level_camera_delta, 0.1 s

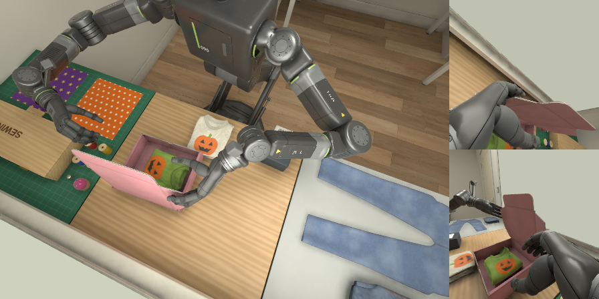R -424 584 311, 71 70 -9, 23 -35 -91, 60, tips 15 10 124, 21 85 125, 4 86 125, -12 86 122, -27 88 109. L -135 515 121, -97 19 15, 7 -34 94, 83, tips 15 2 124, 21 -96 126, 4 -96 125, -12 -103 121, -29 -95 107. Base. Camera 779, -1 93 37, 100 1 0

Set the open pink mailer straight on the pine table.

R510513497492487513494t500501500i500497500m500497500r500497500l500497500 L500500500500500500499t500500500i500500500m500501499r500511501l501491496 B500500500
